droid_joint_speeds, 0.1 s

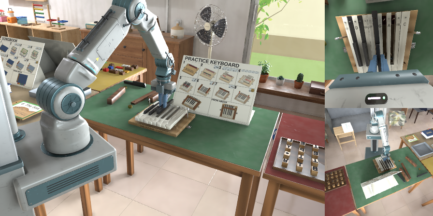R joints -8 45 9 95 -10 41 -2, 589 141 868, 0 0 -100, 40 -92 0, 10. Torso joints 541. Base. Camera -200 -787 1431, 58 69 -43, 77 -64 2

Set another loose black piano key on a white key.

[-0.05, 0.01, -0.03, 0.00, 0.02, -0.01, 0.10, 1.00, 0.000, 0.000, 0.000, 0.00]
